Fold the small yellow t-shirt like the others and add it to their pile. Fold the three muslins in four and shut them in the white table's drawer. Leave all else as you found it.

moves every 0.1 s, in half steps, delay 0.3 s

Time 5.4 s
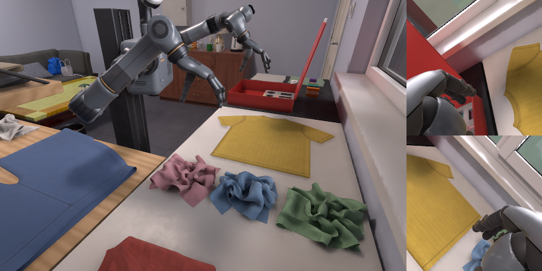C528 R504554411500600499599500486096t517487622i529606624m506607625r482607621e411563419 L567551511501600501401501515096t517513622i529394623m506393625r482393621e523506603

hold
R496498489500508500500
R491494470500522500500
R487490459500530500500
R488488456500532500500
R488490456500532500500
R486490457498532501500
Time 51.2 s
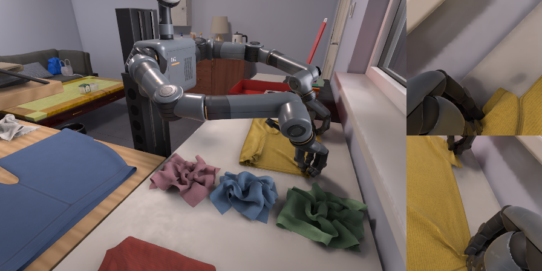C528 R585603387501600500591499541000t518546619i525558624m506559624r487554621e482556406 L625604454501600499419501558000t517454620i525441624m506444623r487446621e572538549

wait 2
Lt504475486
hold
Lr500501500
hold
R499508498 L498508501m500510496
R496500498 L491490505
R496492498 L485468507
R495488499497500499500 L481456507i498521490
R492484502496500493500 L477458509
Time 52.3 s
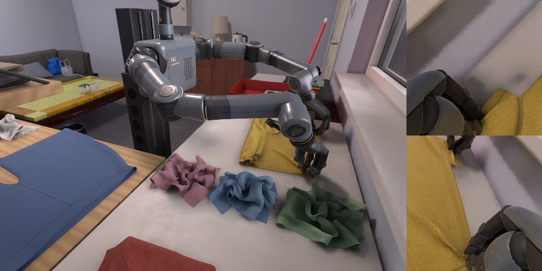C528 R585603387501600500591499541000t518547620i525558624m506558624r487553621e482556406 L624604454500600500419500558000t517454620i524442625m506444624r487449621e572537550

R490486503495500491500r500499500 L477464512
R490490503496500493500 L477466509
R489490502498500492500 L473470509499502498500
R486492504497500490500 L468472512499502494500
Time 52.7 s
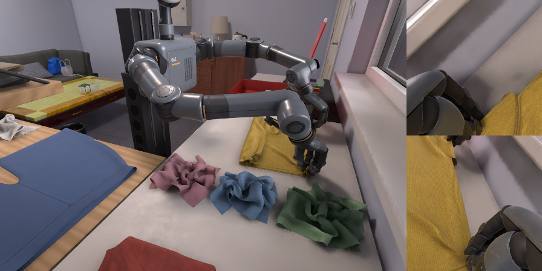C528 R584600387503600498591498541000t518547620i525558624m506558624r487553621e477556404 L620595456500600500419500558000t517454620i524442625m506444624r487449621e573532554

R485492507496500489500 L464472514498500492500
R485492507496500489500 L464476514498500492500
R484494505496500489500 L463482515498500492500
R481498504496500489500 L461486517498500492500
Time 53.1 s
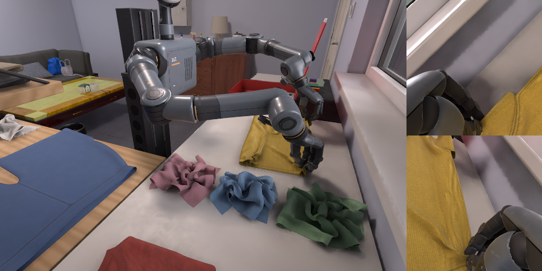C528 R582598388510599495591493541000t518547620i525558624m506558624r487552621e470558401 L614589458503600499419503559000t517454620i524442625m506444624r487449621e573527560

R480498505496500489500 L459488518498500492500
R481498507494500487500 L457490519496500493500
R483498506496500486500 L457498519496500493500
R481500504494500487500 L457506519498500492500
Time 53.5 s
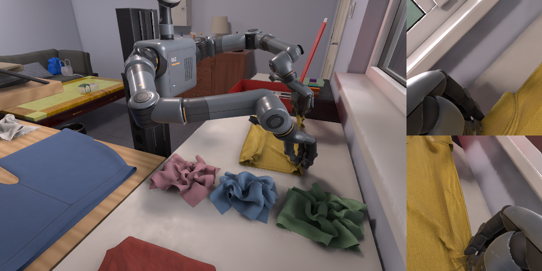C528 R578597389518598491590487541000t518547620i525558624m506558624r487552621e461559399 L606585462510599496419510558000t517454620i524442625m506444624r487449621e572523566

R481502504494500487500 L456508517498500492500
R483502506496500489500 L456510517498500492500
R483504506496500489500 L459518518498500492500
R483506506496500489500 L461526517499500494500
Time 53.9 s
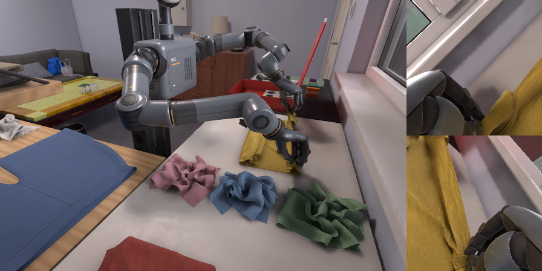C528 R575597390528595486588480542000t518547620i525558624m506558624r487552621e452561398 L596585465516598493420517558000t517454620i524442625m506444624r487449621e571521571

R484508505497500490500 L463528515499500494500
R484506505497500490500 L464528514497500495500
R486506504497500490500 L471530513498500497500
R487508506497500490500e477498500 L476530510
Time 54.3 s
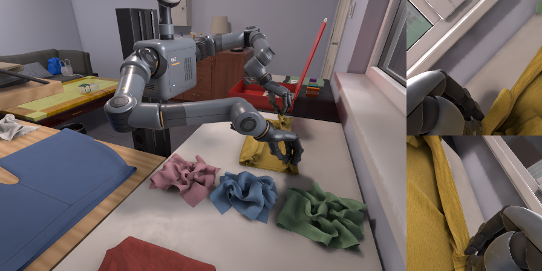C528 R571598391536592483587474543000t518547620i525558624m506558624r487552621e445562398 L588589469521597491421522558000t517454620i524442625m506444624r487449621e571522573

R489508504497500490500 L477530509499500498500
R488508503496500493500 L479530508
L487518506
R498502501499500498500
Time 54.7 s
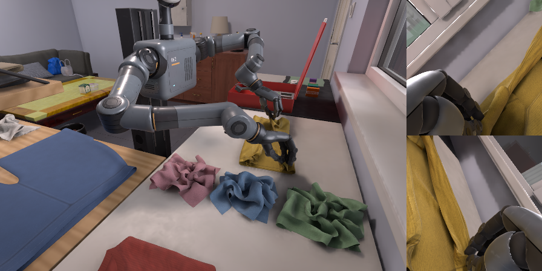C528 R568599392542588481585469544000t518547620i525558624m506558624r487552621e439562399 L582595471524597490422525557000t517454620i524442625m506444624r487449621e572525573

hold
R500500500 L500500500
hold
hold
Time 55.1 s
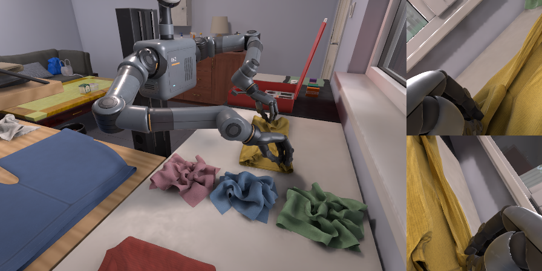C528 R567600392545587479584468544000t518547620i525558624m506558624r487552621e438563399 L579599472524596489422526557000t517454620i524442625m506444624r487449621e572526572

hold
R496500505507506503500 L500500500501500502500
R489498509512514504500 L501500497502500503500
R487498510513518506500 L501498495502500503500
R488498512512518509500 L501498495502500503500
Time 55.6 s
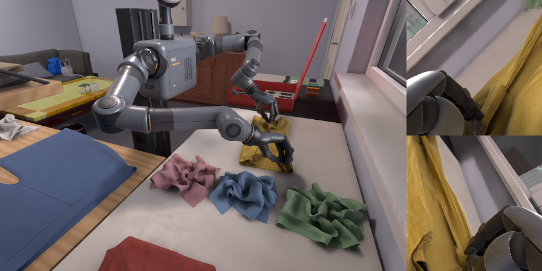C528 R567600393544588480585467542000t518547620i525558624m506558624r487552621e438563399 L579599472524597490422525557000t517454620i524442625m506444624r487449621e572526572

R488498512514516508500 L500500496502500503500
R489498509512516504500 L501500497502500503500
R492500507507510503500 L501498497
R498500504
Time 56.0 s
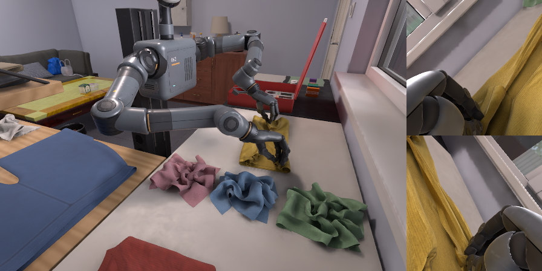C528 R564600395536592484591469527000t518547620i525558624m506558624r487552621e436565400 L579599471521597491421522558000t517454620i524442625m506444624r487449621e572526571

L500500500
hold
hold
hold
hold
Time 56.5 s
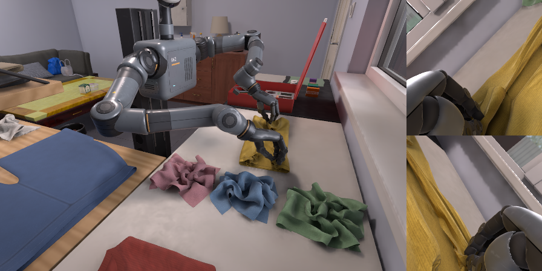C528 R563600396534593485593469522000t518547620i525558624m506558624r487552621e435566401 L580599471520598492421521558000t517454620i524442625m506444624r487449621e572526571

R501500502
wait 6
R498500501 L498500501
R496500500t503519490i499483493m500491496r500501500 L497500502t504480489i499518492m500508496r500499500
Rt501504498i499491497m500496498r500505500 L497500502t501494498i499509497m500502499r500495500
R496500500t499490503i500501500m500502500r499508500 L497500502t500508503i500501500m500497501r499493500
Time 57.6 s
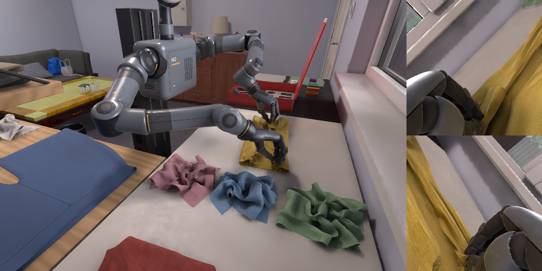C528 R563600396534593485593469522000t518547620i525558624m506558624r487552621e435566401 L579599471520598492421521558000t517454620i524442625m506445624r487449621e572526571

R496500500t499484504i500505500m500505500r499508500 Lt500516504i500495500m500493501r499492500
R496500500t499485504i500503500m500504500 L497500502t500514503i500498499m500496500r500496500
R496498500t499487502i501507501m500506501r499506500 Lt500513501i501493500m500493500r499493500
R494498501501500502500t500496500i500502500m500502500r500503500 L495498503501500502500t500503500i500498500m500499500r500497500
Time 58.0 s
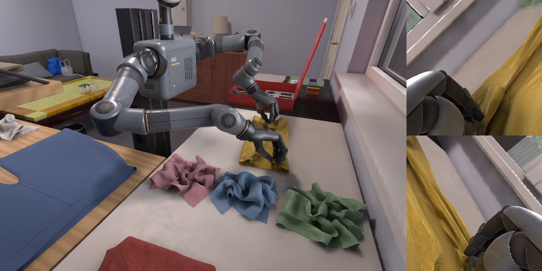C528 R562600396535593485593469522004t517539622i525559624m506559624r486559621e434566401 L579599471520598492421521558002t517461622i525442625m506441625r486442621e572526571

R484498505504506507500t500497500i500504500m500504500r500504500 L484496508501500506500t500504500i500495501m500496500r499494500
R476496507510512513500i500501500m500502500 L472496512502500508500t500501500r500497500
R473496509511514514500t500498500i500503500m500503500r500503500 L467494515503500510500t500503500i500497500m500496500r500497500
R472496512512516516500t500498500 L465494516504500511500m500498500
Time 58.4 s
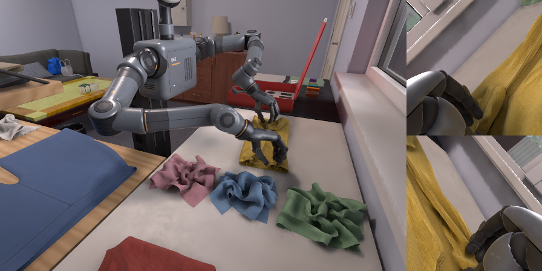C528 R560600397532594486594471520019t517529624i525564624m506564624r486564621e433565401 L577599472518598492421519558018t517471624i525436625m506437625r486436621e572525571

R471496510512516516500 L465496516504500511500t500502500i500498500m500498500r500498500
R473492509509514515500t500498500i500502500m500502500r500502500 L470494516504500511500t500502500i500498500m500498500r500497500
R477478512508508514500 L483478518503504510500t500502500i500498500
R479460512506502513500t500497500i500502500m500502500r500502500 L494462518503508505500t500503500i500498500m500498500r500498500
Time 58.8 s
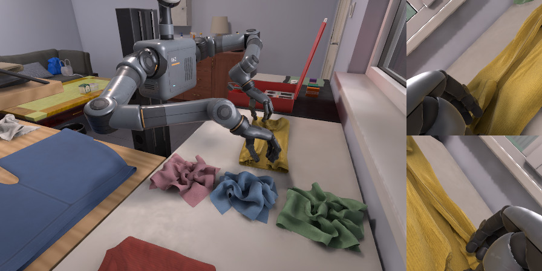C528 R554599399520598491598481506024t517527624i525567624m506567624r486567621e431563400 L569598476510599495419511558024t517473624i525433625m506433625r486433621e571524573

R479452512504500511500i500502500m500502500r500502500 L500456519503508505500i500498500m500498500
R481452511504500511500t500498500i500502500m500502500r500502500 L500456519503508505500t500502500i500498500m500498500r500498500
R481452511504500511500t500498500i500502500m500502500r500502500 L500456519503510505500t500502500i500498500m500498500r500498500e483472534
R481452511504500511500t500498500i500502500m500502500r500502500 L500458519503510505500t500502500i500498500m500498500r500498500
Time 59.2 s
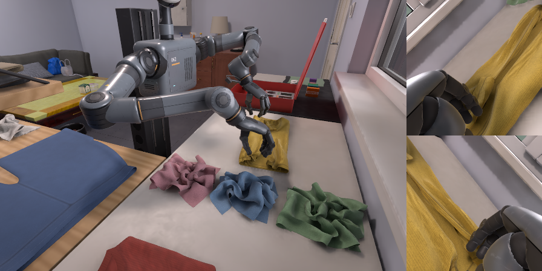C528 R548592402510599495599490502029t517524624i526569625m506569624r485569621e430557399 L567591480505600497422506562029t517476623i526431625m506431625r485430621e569520579

R481452511505500509500t500498500i500502500m500502500r500502500 L500458519503510505500t500502500i500498500m500498500r500498500
R483456510505500509500t500498500 L500460516503508505500t500502500
R490472506 L501474509
hold
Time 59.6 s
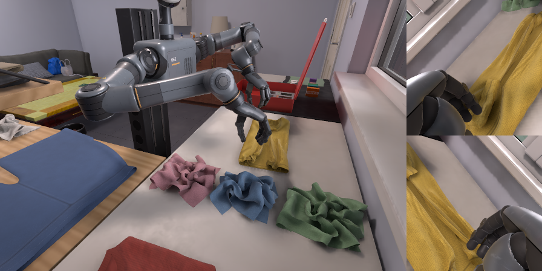C528 R544581405503600499600497502033t516522624i526572625m506572624r485572621e430551397 L566581484501600499426501568033t517478623i526428625m506428625r485428621e566515587

hold
L500500500
L503502498t500498500i500502500m500502500r500502500
L520508483500488500500t501494499i500504499
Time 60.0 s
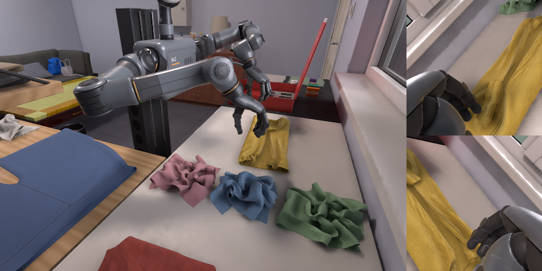C528 R542578406500600500600500502035t516521624i526572625m506573624r485573621e430549397 L566578485500600500427500569035t517479623i526428625m506427625r485427621e565514589

L539518465500478500500t500498500i500502500m500502500r500502500
L548522455500474500500t500497500i500502500r500503500
L548520452500472500500t501487498i499507499m500504499r500505500
L548520455500470500500t500497500i500504500m500505500
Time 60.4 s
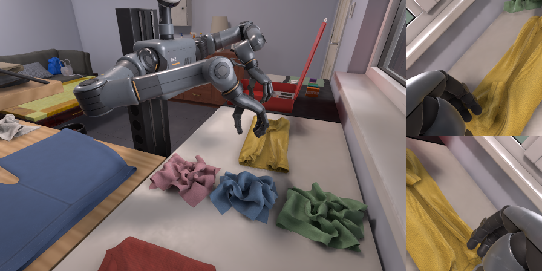C528 R542578406500600500600500502035t516521624i526572625m506573624r485573621e430549397 L571580481500600500422500562029t517476623i526431624m506429625r485429621e567515583

L546520456499472498500t500498500i500504500m500505500r500505500
L548520455499472498500t499501501m500504500
L546520456499474498500t500496499i500503499m500501499r500504500
L541526464499480498500t501483495i499509497m500504498
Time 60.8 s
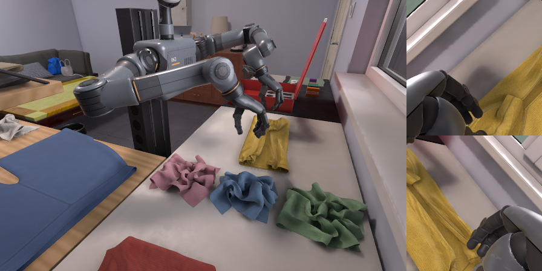C528 R542578406500600500600500502035t516521624i526572625m506573624r485573621e430549397 L581584471499600500410499544019t517470623i525435624m506434624r486434621e571519569

L533532473499486498500t500498501i500503501m500504501r500504500
L529534478500488500500t500502502m500503501
L527532479500488500500t499505503i500499502m500503501
L517530485t500494498i500504498m500502499
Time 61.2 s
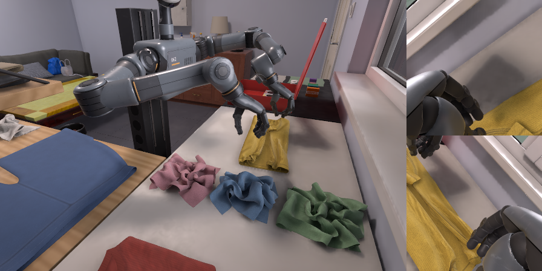C528 R542578406500600500600500502035t516521624i526572625m506573624r485573621e430549397 L590590463500600500404500529004t517460621i525442623m506438623r486439621e572523558

L504528495t499500500i500501500m500501500
L498526501t500501500
L495524503
L484514505
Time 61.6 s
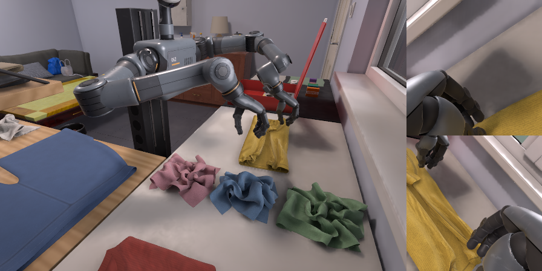C528 R542578406500600500600500502035t516521624i526572625m506573624r485573621e430549397 L594597460499600500403499524004t517462622i524442624m506441624r486440621e572527553

L472504508
L465500512
L463498513
L465496512
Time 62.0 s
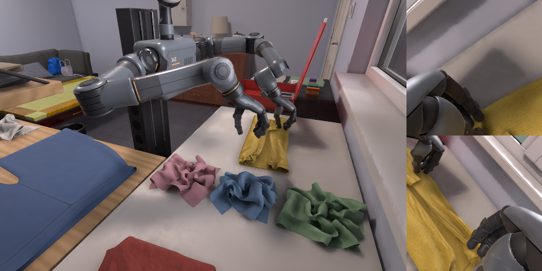C528 R542578406500600500600500502035t516521624i526572625m506573624r485573621e430549397 L591600461500600500403500524008t517465623i525441625m506441624r486440621e572528553

L465496512
L463496513
L463494513
L464494510
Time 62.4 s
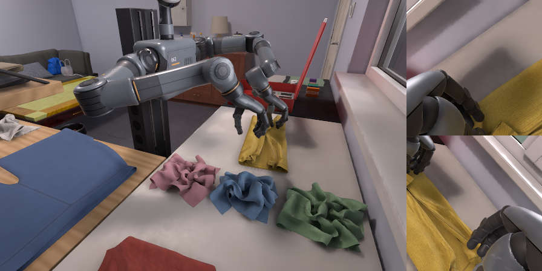C528 R542578406500600500600500502035t516521624i526572625m506573624r485573621e430549397 L583600463500600500403500524008t517465623i525441625m506441624r486440621e572526555

L465496512
L459498513
L454498516
L452498517
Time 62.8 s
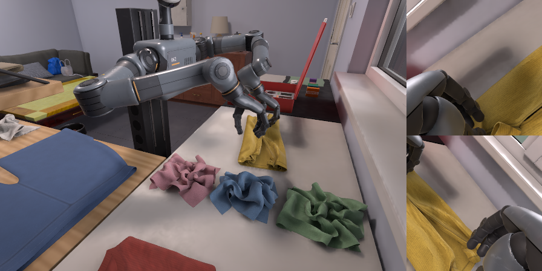C528 R542578406500600500600500502035t516521624i526572625m506573624r485573621e430549397 L575599466500600500403500524008t517465623i525441625m506441624r486440621e572525555

L453498514500502500500t500502500i500499499m500499500r500499500
L458486497500510500500
L465474481500518500500t500503500i500498500m500498500r500498500
L467468476500522500500
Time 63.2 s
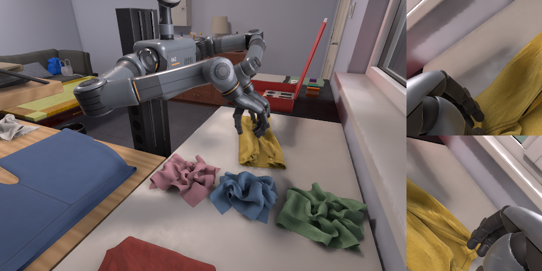C528 R542578406500600500600500502035t516521624i526572625m506573624r485573621e430549397 L565599469500600499403500525008t517465623i525441625m506440624r486440621e572524555

L468468475500522500500t500502500i500497500m500498500r500498500
L468466475500522500500i500498500r500498500
L469468472501524502500t500503500i500497500m500497500r500497500
L472474461501526502500e494488478
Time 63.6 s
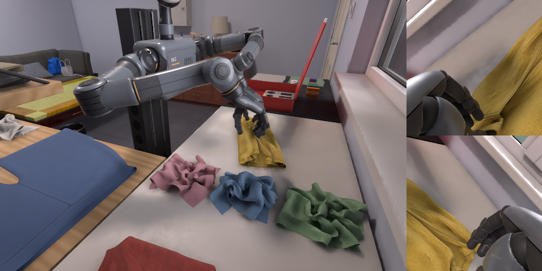C528 R542578406500600500600500502035t516521624i526572625m506573624r485573621e430549397 L557592464500600499408501539013t517468623i525438625m506438624r486438621e571521553

L475480450500528500500t500503500i500497500m500497500r500497500e493488474
L475484443498528501500t500503500i500497500m500497500r500497500
L477484442498528501500t500503500i500497500m500497500r500497500
L476482444500528500500t500503500i500497500m500497500r500497500
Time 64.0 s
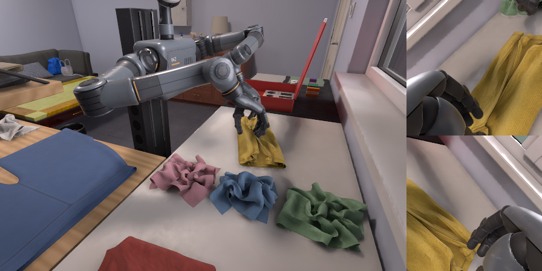C528 R542578406500600500600500502035t516521624i526572625m506573624r485573621e430549397 L551586456500600500417500556019t517471623i525435625m506435624r486435621e570518548

L476482444498528501500t500503500i500497500m500497500r500497500
L475482443498528501500t500503500i500497500m500497500r500497500
L475486447498526501500
L486490469497516499500
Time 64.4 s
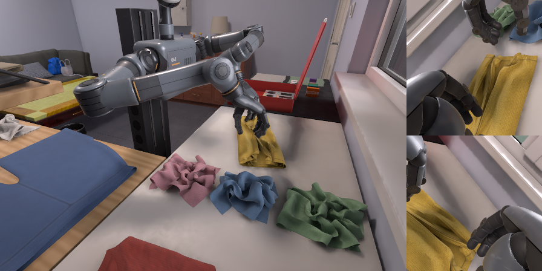C528 R542578406500600500600500502035t516521624i526572625m506573624r485573621e430549397 L545583443500600500431499573026t517474623i525432625m506432624r485431621e568519541

L497496490
hold
L499500503500500500500
hold
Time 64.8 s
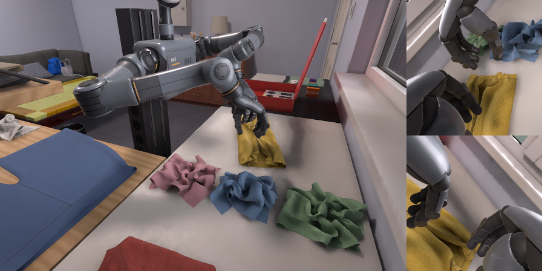C528 R542578406500600500600500502035t516521624i526572625m506573624r485573621e430549397 L542581436500600500441500581030t516476623i526430625m506430624r485429621e567519536

L501500506
L509494534500496500500
L519490566500492500500
L522486580500490500500
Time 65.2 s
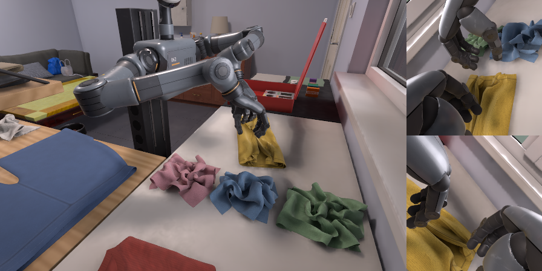C528 R542578406500600500600500502035t516521624i526572625m506573624r485573621e430549397 L542581437500600500441500581030t516476623i526430625m506430625r485429621e567519537

L522486583501490502500
L521488581503490501500
L521488581502490499500
L522488583502488499500
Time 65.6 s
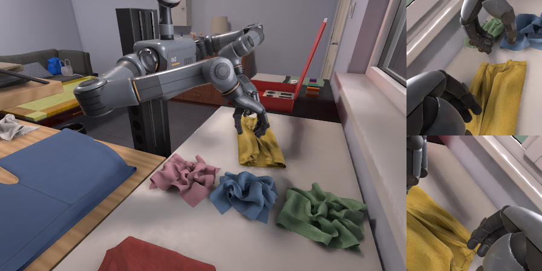C528 R542578406500600500600500502035t516521624i526572625m506573624r485573621e430549397 L546578452500600499436500577030t516476623i526430625m506430624r485429621e570516552

L522488583503488501500
L521486581501490502500
L522486580500490500500
L521488581502490499500
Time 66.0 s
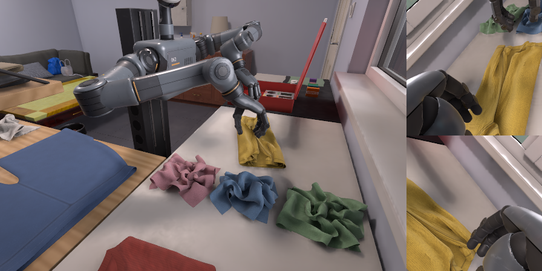C528 R542578406500600500600500502035t516521624i526572625m506573624r485573621e430549397 L551575470500600500429500571030t516476623i526430625m506430624r485429621e570514569

L521488581503490501500
L521488578503490501500
L521488578502490499500
L521488581500490500500
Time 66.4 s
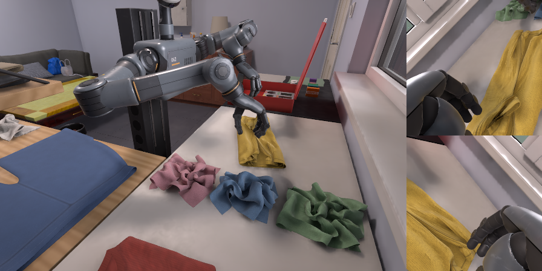C528 R542578406500600500600500502035t516521624i526572625m506573624r485573621e430549397 L556572488500600500424500565030t516476623i526430625m506430624r485429621e564513590

L521486581501490502500
L521486581503490501500
L520488572502492499500
L512494544500494500500
